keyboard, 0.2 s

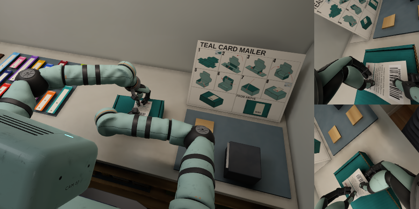R -92 673 476, 23 32 92, 23 90 -37, 8, tips 13 32 104, 18 55 105, 3 50 104. L -84 692 551, -19 97 -16, -75 -25 -61, 12, tips 12 -27 105, 18 -51 105, 3 -52 105. Base. Camera 1617, -2 79 62, 100 2 0

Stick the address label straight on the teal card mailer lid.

R> z11 thumb 0 -1 0 index 0 0 1 middle 0 3 1 L> z3 middle 0 -1 0
